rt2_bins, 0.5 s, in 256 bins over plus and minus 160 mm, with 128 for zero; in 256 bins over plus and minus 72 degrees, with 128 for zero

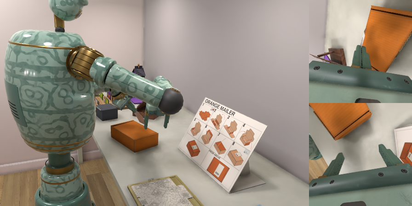R 408 -189 952, 1 18 -98, 93 -36 -6, 90. L 405 -14 985, 66 -2 -75, -75 2 -66, 0. Base. Camera -408 -1145 1456, 61 73 -30, 77 -64 3

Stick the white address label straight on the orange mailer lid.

0 128 128 128 128 128 128 47 128 124 127 128 127 128 254 128 128 128
